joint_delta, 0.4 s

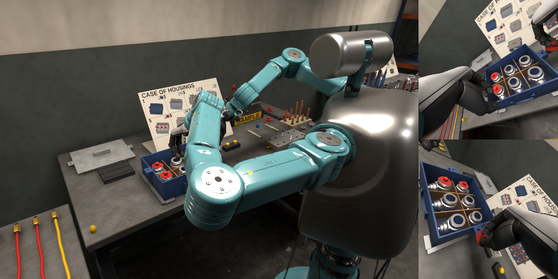R joints 122 2 -107 96 72 -66 87, 507 84 981, 0 0 -100, 97 25 0, 5, tips 15 37 125, 21 58 125, 4 56 125. L joints 108 75 -81 129 72 -80 55, 468 302 1032, 0 0 -100, -100 0 0, 22, tips 15 -28 124, 21 -65 126, 4 -66 126. Torso joints 246. Base. Camera -30 808 1463, 55 -69 -47, -79 -62 0

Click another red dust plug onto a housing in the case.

R500500500501499500501495t501516494i499490496m500495497 L500500500500501499500499t500500500i500499500m500500500 B528478603
